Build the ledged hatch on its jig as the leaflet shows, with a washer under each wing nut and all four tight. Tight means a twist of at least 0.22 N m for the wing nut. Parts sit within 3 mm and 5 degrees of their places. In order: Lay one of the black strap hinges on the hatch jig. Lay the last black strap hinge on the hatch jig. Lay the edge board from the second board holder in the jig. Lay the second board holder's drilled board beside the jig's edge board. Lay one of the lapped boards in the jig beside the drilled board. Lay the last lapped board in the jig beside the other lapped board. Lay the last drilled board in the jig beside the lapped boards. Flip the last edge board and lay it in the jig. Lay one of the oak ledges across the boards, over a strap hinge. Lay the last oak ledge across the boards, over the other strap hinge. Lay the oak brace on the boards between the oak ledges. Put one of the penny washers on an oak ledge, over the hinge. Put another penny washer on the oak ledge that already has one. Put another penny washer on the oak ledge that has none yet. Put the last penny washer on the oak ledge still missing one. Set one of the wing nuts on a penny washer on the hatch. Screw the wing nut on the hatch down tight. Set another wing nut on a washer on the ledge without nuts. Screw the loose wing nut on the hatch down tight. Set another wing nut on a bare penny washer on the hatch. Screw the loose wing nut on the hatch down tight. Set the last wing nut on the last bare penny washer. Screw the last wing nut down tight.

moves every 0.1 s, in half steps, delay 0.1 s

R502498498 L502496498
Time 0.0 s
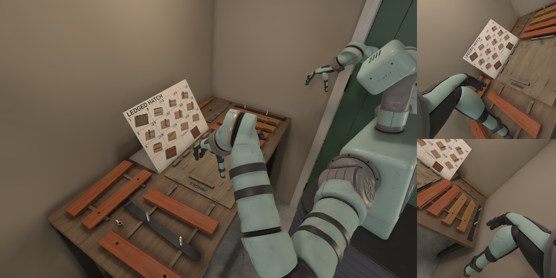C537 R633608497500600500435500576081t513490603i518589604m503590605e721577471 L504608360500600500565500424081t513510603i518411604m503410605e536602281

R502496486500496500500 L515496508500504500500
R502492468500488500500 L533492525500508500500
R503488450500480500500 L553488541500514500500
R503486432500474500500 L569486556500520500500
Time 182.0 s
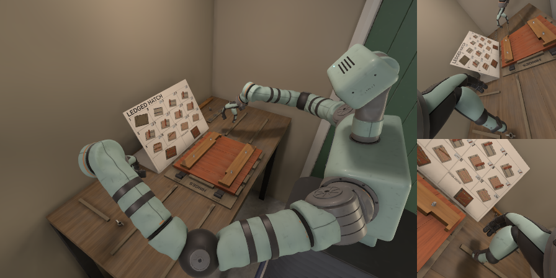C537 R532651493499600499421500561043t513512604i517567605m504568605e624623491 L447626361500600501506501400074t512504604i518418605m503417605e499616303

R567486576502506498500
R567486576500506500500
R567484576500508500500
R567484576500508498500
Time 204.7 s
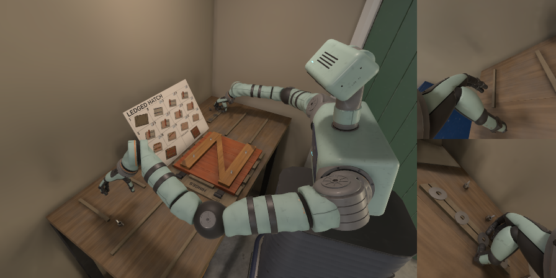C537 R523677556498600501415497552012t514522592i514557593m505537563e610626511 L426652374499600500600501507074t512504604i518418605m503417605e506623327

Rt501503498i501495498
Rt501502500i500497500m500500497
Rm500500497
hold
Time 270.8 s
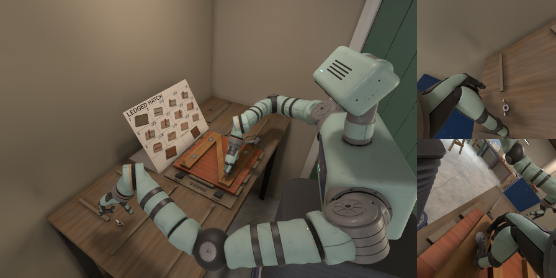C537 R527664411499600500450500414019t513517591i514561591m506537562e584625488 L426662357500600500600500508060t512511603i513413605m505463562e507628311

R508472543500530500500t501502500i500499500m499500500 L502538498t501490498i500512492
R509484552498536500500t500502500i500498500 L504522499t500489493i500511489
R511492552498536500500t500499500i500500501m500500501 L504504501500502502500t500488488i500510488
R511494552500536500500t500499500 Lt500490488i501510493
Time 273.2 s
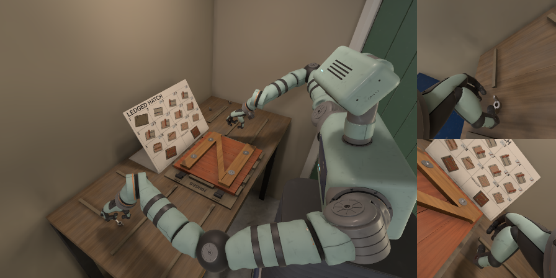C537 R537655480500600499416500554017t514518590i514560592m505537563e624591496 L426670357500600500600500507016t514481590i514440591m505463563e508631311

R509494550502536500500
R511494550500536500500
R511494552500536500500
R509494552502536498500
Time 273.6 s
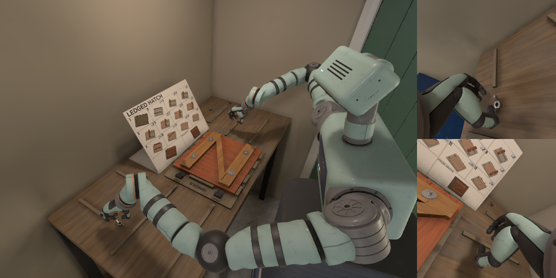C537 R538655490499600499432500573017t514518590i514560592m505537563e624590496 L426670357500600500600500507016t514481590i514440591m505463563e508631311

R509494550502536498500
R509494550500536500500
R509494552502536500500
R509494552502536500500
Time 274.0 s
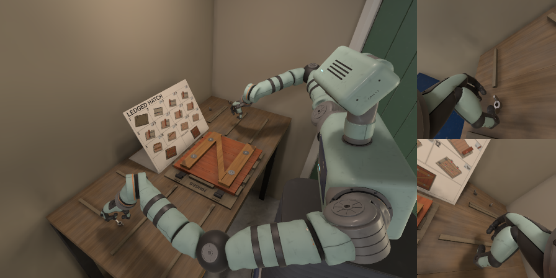C537 R541654503500600499458501591017t514518590i514560592m505537563e623591496 L426670357500600500600500507016t514481590i514440591m505463563e508631311

R509494550502536500500
R511494550502536500500
R511494552500536500500
R509494552500536500500
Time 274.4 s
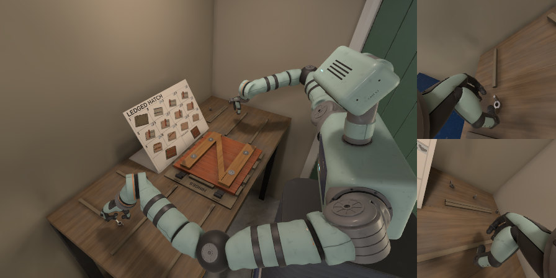C537 R542654514499600499481501598017t514518590i514560592m505537563e621594497 L426670357500600500600500507016t514481590i514440591m505463563e508631311

R509494550502536498500
R509494550502536498500
R509494550502536500500
R509494550502536500500
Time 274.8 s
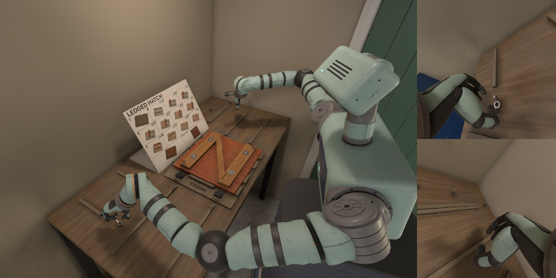C537 R544653527500600499513501599017t514518590i514560592m505537563e616598497 L426670357500600500600500507016t514481590i514440591m505463563e508631311

R509494550502536500500
R509494550502536500500
R510494548502534500500
R507494537502528500500
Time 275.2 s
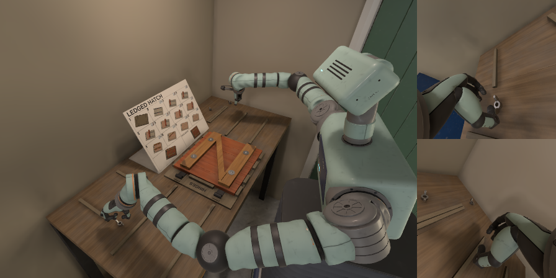C537 R546653539500600499540501592017t514518590i514560592m505537563e610602497 L426670357500600500600500507016t514481590i514440591m505463563e508631311

R507494525502520500500
R504494513
hold
hold
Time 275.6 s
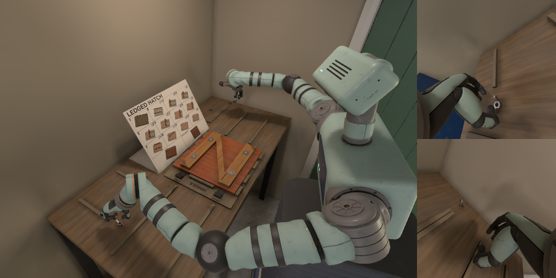C537 R547653546499600499554501584017t514518590i514560592m505537563e605605497 L426670357500600500600500507016t514481590i514440591m505463563e508631311

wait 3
R503496496
R503494494
hold
hold
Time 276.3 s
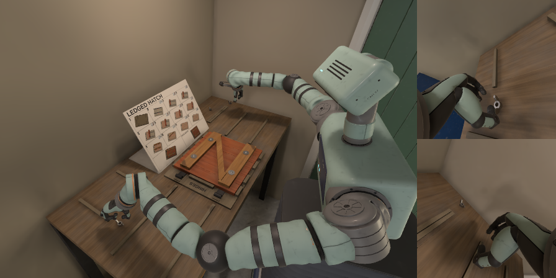C537 R547653546499600500554501584017t514518590i514560592m505537563e605604497 L426670357500600500600500507016t514481590i514440591m505463563e508631311

hold
L502502498500492500500
L502506498500484500500
L504510499502478500500
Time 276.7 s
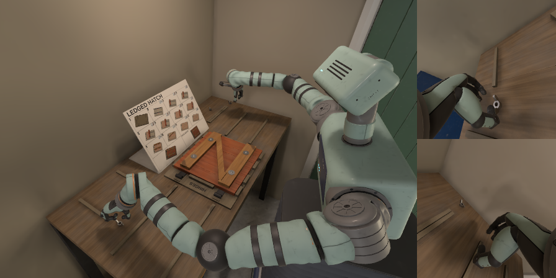C537 R547652546499600500554501584017t514518590i514560592m505537563e605604497 L426671357500600500600500509017t514481590i514440591m505463563e508631312

L504512497502474500500
L504512497500476500500
L504510497500480500500
L504514499500488500500
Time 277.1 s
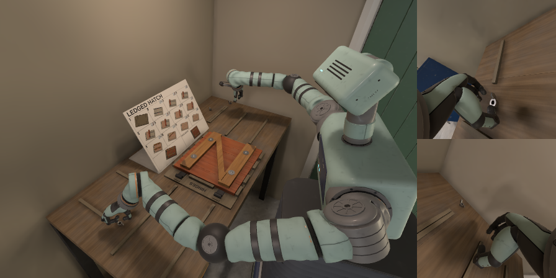C537 R547652546499600500554501584017t514518590i514560592m505537563e605604497 L426674357500600500596500529017t514481590i514440591m505463563e508631316

L503516496
L502516498500498500500
L504514499
L503508496
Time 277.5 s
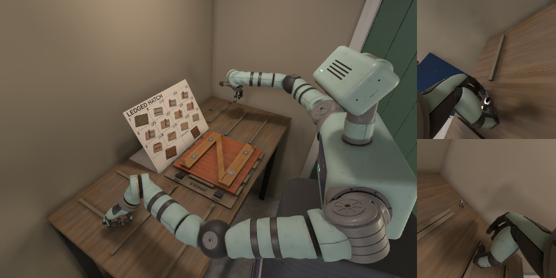C537 R547652546499600500554501584017t514518590i514560592m505537563e605604497 L426678357500600500595500533017t514481590i514440591m505463563e509632319

L503500496
hold
Lt500498500i500502500
Lt501492500i501508500
hold
Lt500498499i500502499m500500499
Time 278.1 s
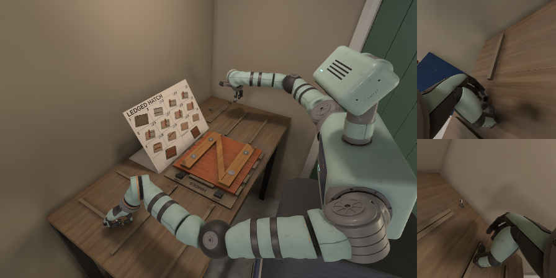C537 R547652546499600500554501584017t514518590i514560592m505537563e605604497 L426679357500600500595500533013t514479590i514442591m505463563e509632319

Lt500503500i500501500m500501500
Lt500498500i500504500
Lt500498501i500504501
Lt500497500i500505500
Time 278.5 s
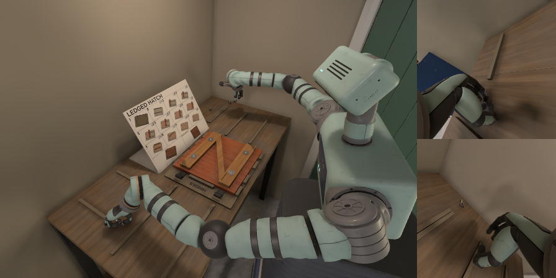C537 R547652546499600500554501584017t514518590i514560592m505537563e605604497 L426679357500600500595500533008t514476590i515447591m505464562e509632319

Lt500501500i500501500m500499500
Lt500499498i500502498m500499499
Lt501496497i501504497m500500497
Lt501495498
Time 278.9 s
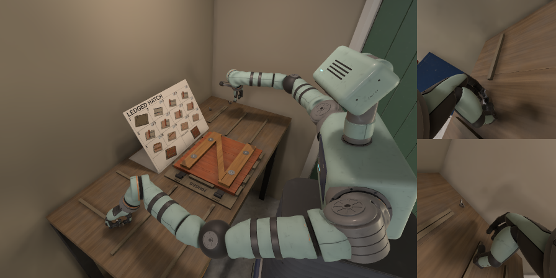C537 R547652546499600500554501584017t514518590i514560592m505537563e605604497 L426679357500600500595500533006t514475591i515449592m505464562e509632319

Lt501495499i501505499m500500497
Lt500497499i500503499m500500497
Lt500498500i500502500
Li500502499m500500497
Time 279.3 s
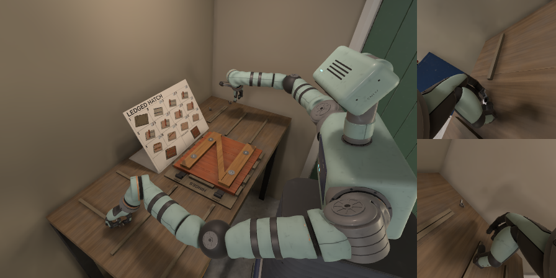C537 R547652546499600500554501584017t514518590i514560592m505537563e605604497 L426679357500600500595500533005t515474590i515450591m505464559e509632319

hold
L504492499t500497499i500503499m500499499
L506470497
L513446496
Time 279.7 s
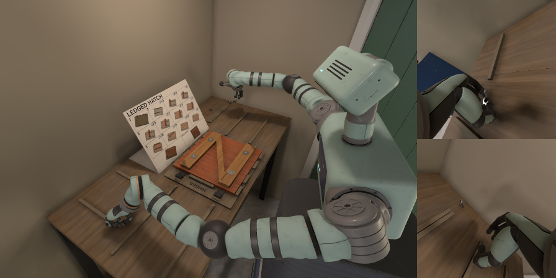C537 R547652546499600500554501584017t514518590i514560592m505537563e605604497 L426679357500600500595500533005t515474590i515450591m505463556e509632319

L539438495500504500500e499504462
L568440491500508500500t501496498i501504498m500500499
L591462486500510498500t501495498i501505498
L601484483500510498500m500500498
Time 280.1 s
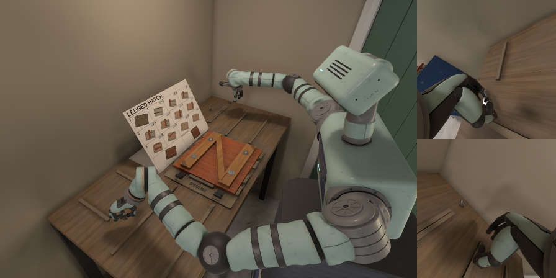C537 R547653546499600499554501584017t514518590i514560592m505537563e605604497 L432668357499600500595501531005t514474590i515450592m505463556e510635310

L605494486500510498500t500494498i501506497
L605498488499510496500m500499498e532542460
L604498490499512496500
L604496494498512498500
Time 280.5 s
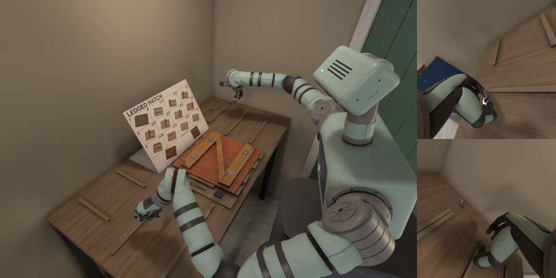C537 R547652546499600499554501584017t514518590i514560592m505537563e605604497 L457665354499600501598501522005t514474590i515450592m505463554e517646298

L605496502498514498500
L603496512499516496500
L601494526501518496500e514516504
L598492539500520498500e484482496
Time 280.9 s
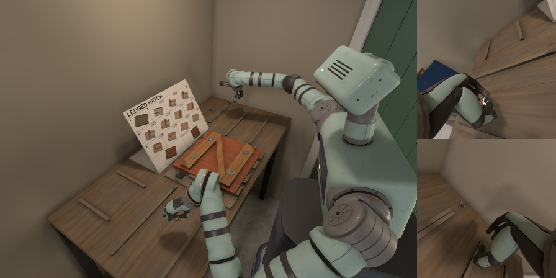C537 R547652546499600500554501584017t514518590i514560592m505537563e605604497 L480664354499600500599501511005t514474590i515451591m505462553e525656294

L590490550498522498500e460452501
L583490560498524498500e445434517
L575488571501524496500e442428539
L570486578501524496500e448430560
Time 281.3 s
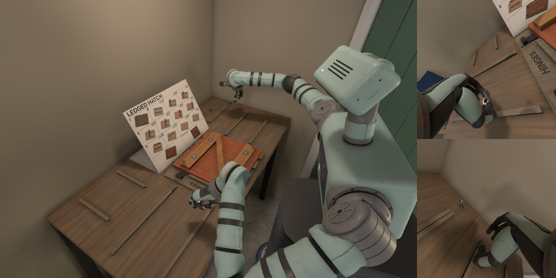C537 R547652546499600500554501584017t514518590i514560592m505537563e605604497 L497663364498600500600502497005t514474590i515451591m505462553e518647295

L563486583501526496500e458432573
L559486587501526496500e469436581
L555484588500526498500e484456587
L555484588502526498500t502493497
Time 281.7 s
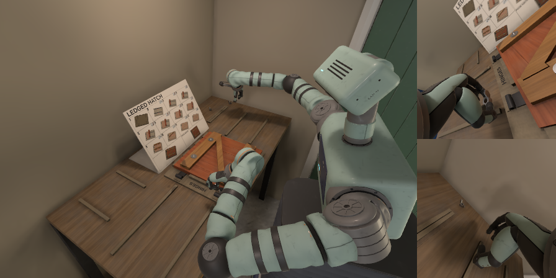C537 R547653546499600500554501584017t514518590i514560592m505537563e605604497 L513661384500600500597500476005t514474591i515451591m505462553e508631310

L555486586502524498500
L554488582502524498500
L538504560502518498500
L524518533502510498500
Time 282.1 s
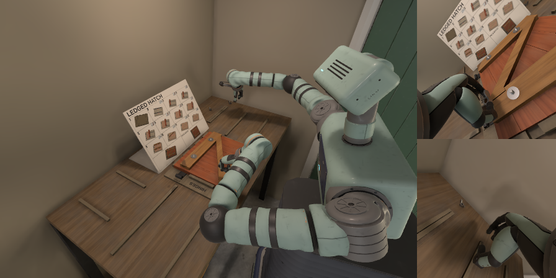C537 R547653546499600500554501584017t514518590i514560592m505537563e605604497 L524658403500600500591500458005t515474591i515451591m505462553e510629329

L513514512
L504502501500502500500t500494498i501505498
Lt500496498i500503499
L502496498502500500500t500497499i500502499m500501501
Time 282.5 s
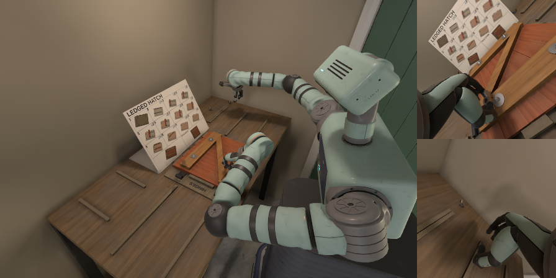C537 R547652546499600500553501584017t514518590i514560592m505537563e605604497 L527661408501600500589499454005t515474591i515451591m505462553e512632333

Lm500501502
hold
Lm500500502
hold
Le504510501
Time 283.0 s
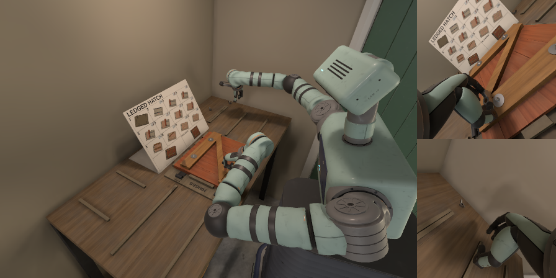C537 R547652546499600500554501584017t514518590i514560592m505537563e605604497 L527661408500600500589500454005t515474591i515450592m505463555e512632332

L501498496
hold
hold
hold
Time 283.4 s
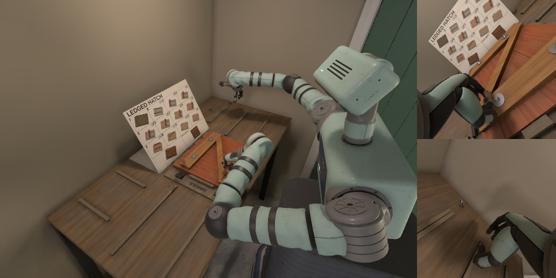C537 R547653546499600500554501584017t514518590i514560592m505537563e605604497 L527661408501600500589500454005t515474591i515450592m505463556e513633332

L505502511491500505500
L505508521487500508500
L504508515491500505500i500503499
L502504502
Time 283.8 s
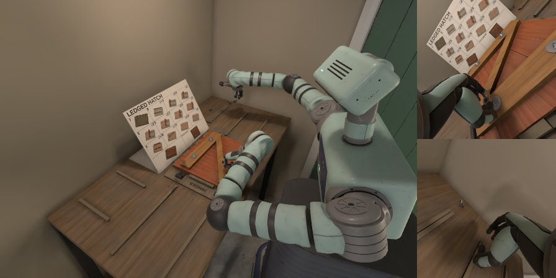C537 R547653546499600500554501584017t514518590i514560592m505537563e605604497 L527663411497600494589500454005t515474591i515450592m505463556e514632337

L501502496
L501502496
L501500496
hold
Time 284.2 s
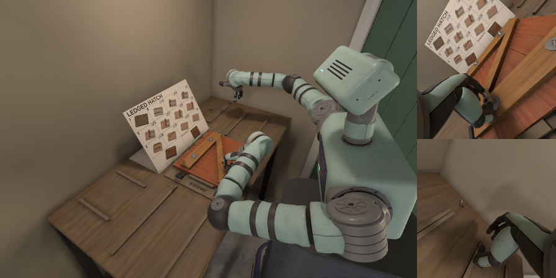C537 R547652545499600500553501584017t514518590i514560592m505537563e605604497 L527664411497600494589500454005t515474591i515450592m505463556e514632337

L503498496
L504498497
L504498499
L504498501
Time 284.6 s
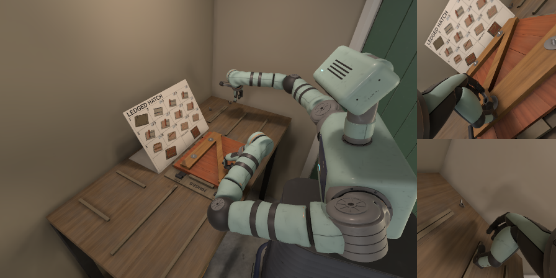C537 R547653546499600500554501584017t514518590i514560592m505537563e605604497 L527665411497600494589500454005t515474591i515450592m505463556e514632337

L502500498
L501500496500502500500
L501500496500516500500
L500498498500530500500
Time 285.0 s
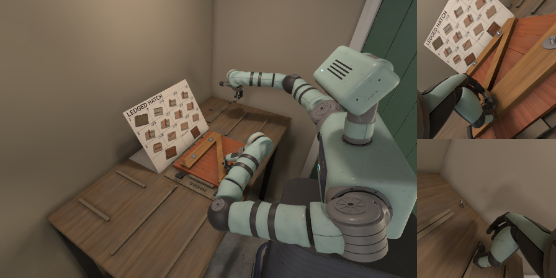C537 R547653546499600500554501584017t514518590i514560592m505537563e605604497 L527665411497600494588500453005t515474591i515450592m505463556e514633337

L500498498500534500500
L502496498500536500500t500496498i501504498
L502498498500536500500t499495498m500500499
L502498498502534500500t499497499i500503499
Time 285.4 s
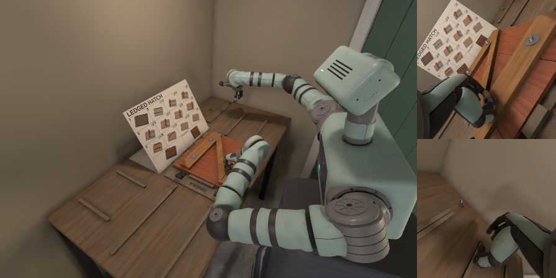C537 R547652546499600500554501584017t514518590i514560592m505537563e605604497 L527665411495600494572499430005t516474591i515450592m505463556e514635332

L500496498502520500500t500499500i500501500
L500496498500506500500t500501500i500499500m500500501
Lt500501500i500498500m500500501
Lt500502500i500498500
Lt500503500i500497500
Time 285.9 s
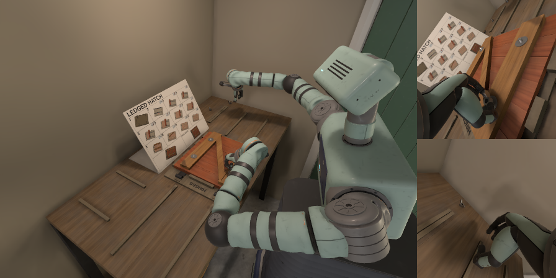C537 R547653546499600500554501584017t514518590i514560592m505537563e605604497 L527665411494600495562500422007t516476591i515449592m505463556e513636328

Lt499505500i499496500
hold
Lt499500500i499497500m500501503
Lm500501504
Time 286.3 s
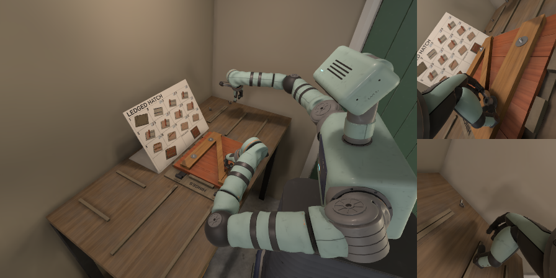C537 R547652546499600500554501584017t514518590i514560592m505537563e605604497 L527665411494600495563500422014t515480591i514445592m505463556e513636328

Lt500500499i500496499m500500505
L503496496m500500504
L503494496t500501500
L502492498t499504500i499496500
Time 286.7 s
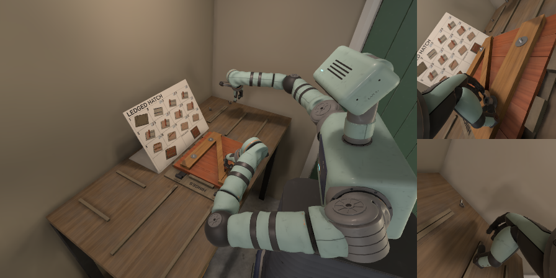C537 R547652546499600500554501584017t514518590i514560592m505537563e605604497 L527665411494600495563500422015t515480590i514442591m505463561e513636328

L500490498t499503500i499497500
L500490498t499505500i499495500
L502492498t500502500i500498500
L502492498t498505500i499495500
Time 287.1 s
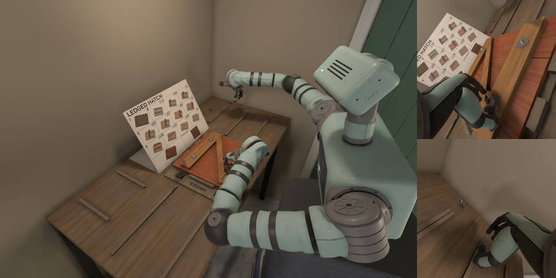C537 R547652546499600500554501584017t514518590i514560592m505537563e605604497 L527664411495600495563500422021t514484590i513437591m505464562e512635328

L501490496t500503500i500498500
L501490496t499506501i499494501
L502492498t500503500i500497500
L502492498t500506504i500494504
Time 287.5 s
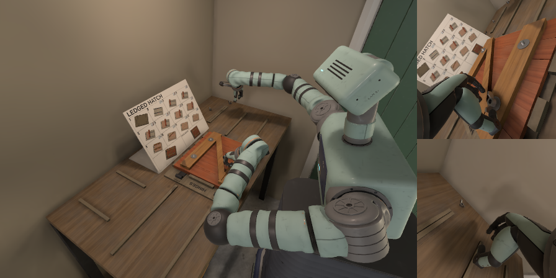C537 R547652546499600500554501584017t514518590i514560592m505537563e605604497 L527663411494600495563500422027t513488591i513433592m505464562e512634328

L502492498t500502501i500499500
L503494494t500506505i500494505
L505496491500500498500t500503502i500497502
L508496489503500496500t500507507i500493507
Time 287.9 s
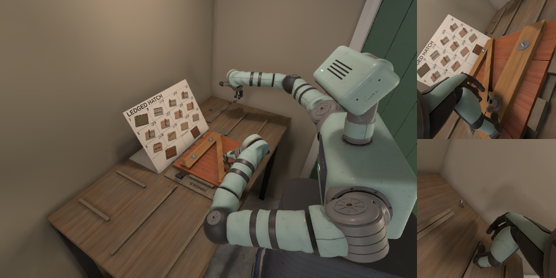C537 R547653546499600500554501584017t514518590i514560592m505537563e605604497 L527662411494600495563500422034t513493593i513429594m505464562e512634329

L508496485t500502503i500498503
L511498481504500497500t500505506i500494507
L511498481i500499502
L511496481503500496500t500506505i500497505
